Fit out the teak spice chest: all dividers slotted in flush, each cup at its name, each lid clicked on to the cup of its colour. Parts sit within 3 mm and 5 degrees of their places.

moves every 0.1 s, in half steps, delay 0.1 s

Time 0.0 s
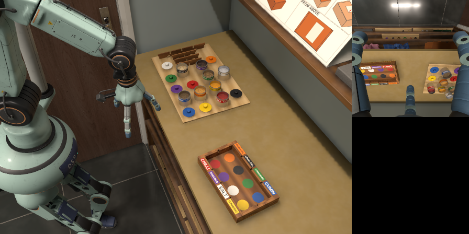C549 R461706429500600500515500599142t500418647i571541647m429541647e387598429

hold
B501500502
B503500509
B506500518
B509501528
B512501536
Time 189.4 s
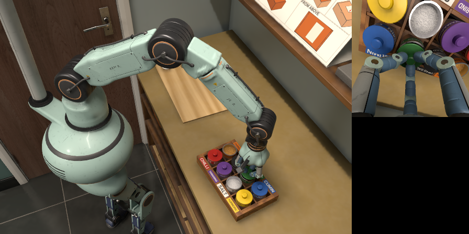C549 R558752402500600501463499593012t500486646i513507646m488507646e495634426

R500514500
R498514501
R498518501501500502500t500514492i482489488m517490489
R498524501t500515492i479487486m520488487
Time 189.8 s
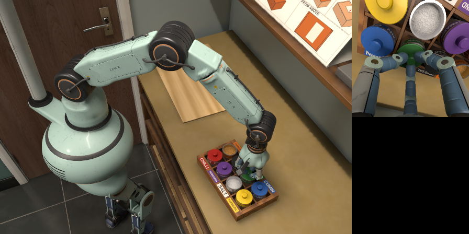C549 R558753402501600502464498593012t500487645i513508646m488508646e496636425

R498526501t500515491i476485483m521486485
Rt500514493i476486484m522485485
hold
hold
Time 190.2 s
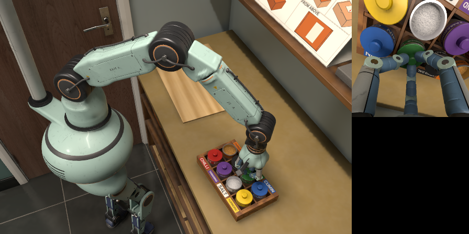C549 R558754402501600502464499593011t500489643i514509646m489509645e496636425

hold
hold
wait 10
R498514501
R498504501
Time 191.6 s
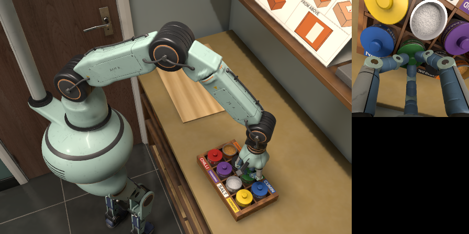C549 R559754402501600502463499593011t500489643i514508647m490509645e496636425

R498494501
R498486501
R498482501t500517491i477487485m522487485
R500484500
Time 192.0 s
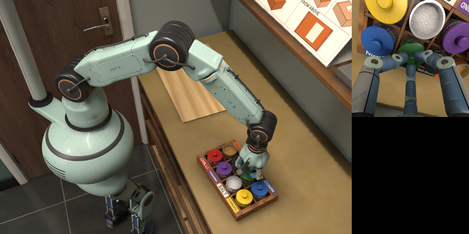C549 R558752402500600502464498593012t500487645i513507646m489507646e496635425

R500492500
Rt500515492i480489488m519488488
Rt500512494i484491491m515490491
hold
R500502500
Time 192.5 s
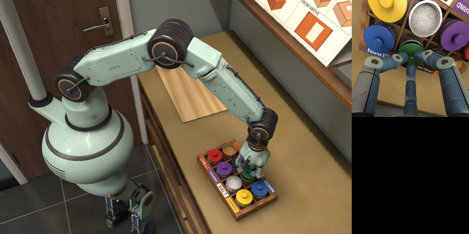C549 R558750402499600502464497593012t500487645i514507647m489508646e495634425

R500510500503500503500
R500518500504498505500
R502520499503498503500
R500516500
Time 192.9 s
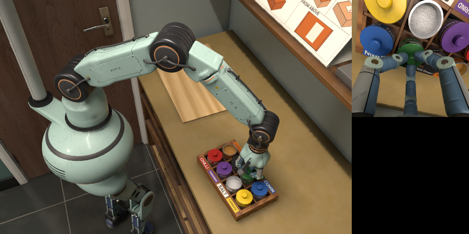C549 R558753402497600504463495593012t500487645i514507647m489508646e496637424

R498514501
R498516501
R500520500t500515492i483490490m518489489
R500524500t500516491i480488488m520488487
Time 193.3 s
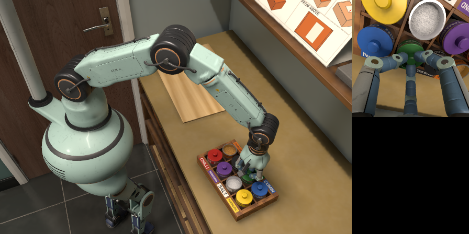C549 R558754402498600505463495593012t500487645i514507646m489508646e497638424

Ri476487484m522486484
R498522501t500516491
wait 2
R498512501
R498506501t500512494i482490489m517489489
R498502501t500504498i494496497m506496497
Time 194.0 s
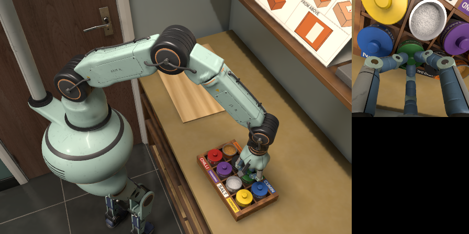C549 R558754402498600504463495593011t500487645i513507646m489508646e497638424

R498500501t500499500i501501500m499501500
R498498501t500497500i502502500m498502500
R499498498t500495500i504502500m496502500
Rt500489501i508505500m490505500
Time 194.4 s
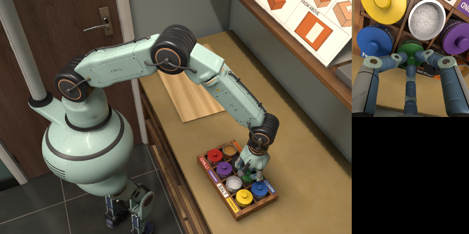C549 R558754402497600505463494593016t500485645i515509647m487509646e497638424

R500498500t500491501i507504500m491504500
Ri504503500
R500500500
R500498500
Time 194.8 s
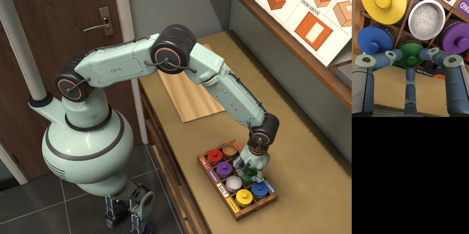C549 R558754402497600505463494593034t500475646i522513646m478513646e497638424

R499482503
R499464512t500504500i496497500m503498500
R496466541
R493476573498502501500t500504500
